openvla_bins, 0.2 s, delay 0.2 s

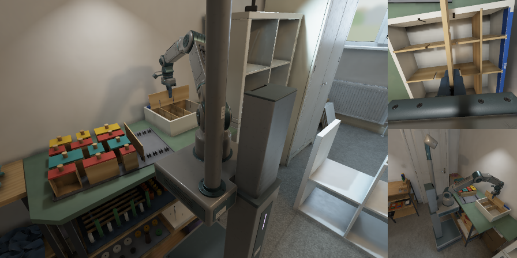R -161 -224 1297, 3 88 48, -62 -36 70, 5. Base. Camera 617, -2 -88 -48

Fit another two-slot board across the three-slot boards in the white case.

130 130 135 127 128 128 0 128 128 128
